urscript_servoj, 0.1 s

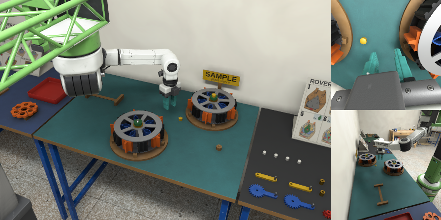R joints -37 72 96 90 -72 -84 62, 796 -99 129, -1 0 -100, -90 45 1, 35. Torso joints 537. Base. Camera -287 -543 984, 73 32 -60, 40 -92 0
servoj([-0.6515, 1.2560, 1.6810, 1.5692, -1.2607, -1.4708, 1.0813])
rq_move(160)
set_torso([0.537])
set_base([0.000, 0.000, 0.0000])

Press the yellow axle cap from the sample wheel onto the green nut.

servoj([-0.5315, 1.1842, 1.6204, 1.3421, -1.2026, -1.4361, 0.8334])
set_base([0.000, 0.000, -0.0001])
